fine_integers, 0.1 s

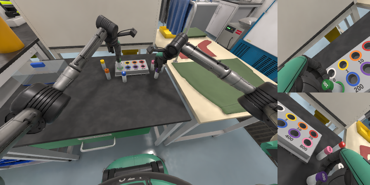R 602 -200 893, -1 0 -100, 100 0 -1, 17, tips 15 31 125, 23 62 125, 6 64 125, -10 43 56, -22 42 51. L 684 35 930, -1 1 -100, -100 0 1, 17, tips 15 -29 124, 23 -62 125, 5 -60 126, -10 -43 56, -22 -42 51. Base. Head -8 42. Camera 154 -11 1250, 61 -10 -78, -14 -99 2
60154,-19960,89330,-22219,-22150,110,1715,1466,3072,12459,2341,6210,12511,554,6364,12521,-1024,4321,5560,-2207,4189,5076,68353,3494,93017,-22193,22176,200,1727,1475,-2868,12445,2334,-6185,12503,549,-6006,12577,-990,-4265,5559,-2185,-4162,5057,0,0,0,-1379,7330

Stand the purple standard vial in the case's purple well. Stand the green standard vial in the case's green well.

60149,-19958,89345,-22219,-22151,108,240,1498,4361,12078,2254,5653,12334,547,5697,12262,-1049,4262,5570,-2166,4193,5091,68385,3486,92470,-22188,22177,183,273,1452,-4165,12120,2258,-5690,12346,537,-5208,12260,-1010,-4261,5559,-2119,-4097,5108,-2,1,0,-1378,7333
